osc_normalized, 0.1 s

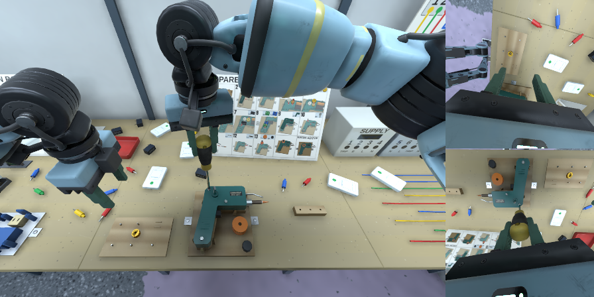R 462 40 238, -1 0 -100, -24 97 0, 31. L 397 236 177, -1 0 -100, 100 0 -1, 57. Base. Head 0 45. Camera 201 0 497, 71 0 -71, 0 -100 0

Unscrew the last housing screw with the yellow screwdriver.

[0.000, -0.003, 0.040, 0.000, 0.000, 0.000, 0.99, 0.000, -0.003, 0.000, 0.000, -0.007, 0.000, -0.03, 0.000, 0.000, 0.000, 0.000, 0.000]
